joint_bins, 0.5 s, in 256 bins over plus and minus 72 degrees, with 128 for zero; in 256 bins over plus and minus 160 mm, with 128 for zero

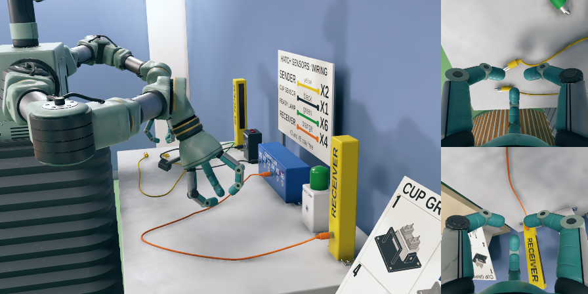R joints 77 78 -76 130 96 -105 56, 435 -411 139, 39 -19 -90, 82 51 25, 34, tips 0 -25 133, 21 12 133, -21 12 132. L joints 106 72 -124 117 -117 83 -41, 391 387 57, 2 -3 -100, 48 -88 3, 33, tips 0 24 133, 21 -12 133, -21 -13 133. Torso joints 396. Base. Camera 234 -1381 530, 19 94 -27, 98 -21 -3

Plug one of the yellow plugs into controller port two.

128 128 128 128 128 128 128 61 128 128 128 128 128 128 128 128 128 122 124 129 126 127 122 133 60 128 128 128 128 128 128 128 128 128 128 128 128 128
